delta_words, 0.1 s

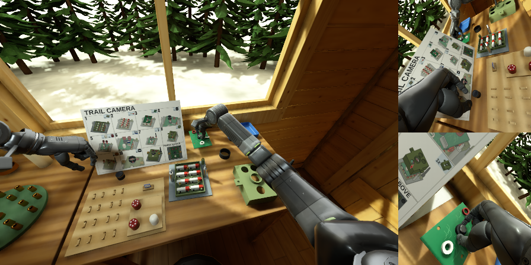R 10 508 568, 0 100 0, -54 0 84, 11, tips 14 28 124, 15 64 125, 7 44 65, -10 41 58, -21 40 52. L -379 392 283, 0 100 0, -73 0 -68, 6, tips 14 -31 124, 16 -62 125, 6 -43 74, -10 -40 66, -21 -39 60. Base. Camera 564, 1 65 76, 100 -1 0

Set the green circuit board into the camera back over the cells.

R right 15 up 32 near 51 cw 1 close 11t502517495i502483495m500501498r499501499l500500500 L right 1 up 1 open 1t500500500i500500500m500500499r500500499l500500500 B500500500
